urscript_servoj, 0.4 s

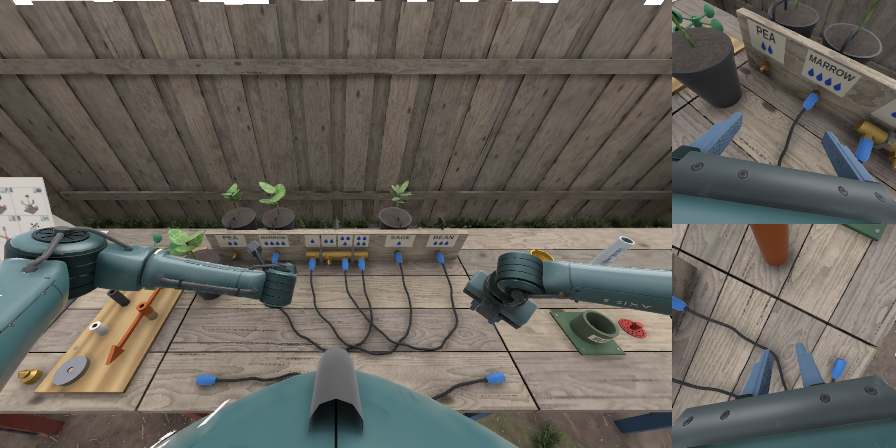R joints 89 70 -121 120 -125 69 -68, 377 -354 96, 18 -22 -96, -77 -63 0, 33. L joints 74 32 -112 109 23 -93 118, 484 194 99, 63 40 -67, 46 -88 -10, 110. Torso joints 473. Base. Head 0 41. Camera 113 0 609, 75 0 -66, 0 -100 0
servoj([1.5536, 1.2205, -2.1070, 2.1024, -2.1735, 1.2023, -1.1796]) # right
rq_move(179) # right
servoj([1.2880, 0.5637, -1.9610, 1.8964, 0.4094, -1.6147, 2.0520]) # left
rq_move(0) # left
set_torso([0.473])
set_base([0.000, 0.000, 0.0000])
set_head([0.0002, 0.7212])

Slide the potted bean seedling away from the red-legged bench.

servoj([1.4892, 1.3675, -2.1324, 2.3165, -2.2666, 1.3325, -0.7478]) # right
servoj([1.2402, 0.7312, -2.0744, 1.9581, 0.1665, -1.7588, 2.2651]) # left
set_base([0.000, 0.000, 0.0001])
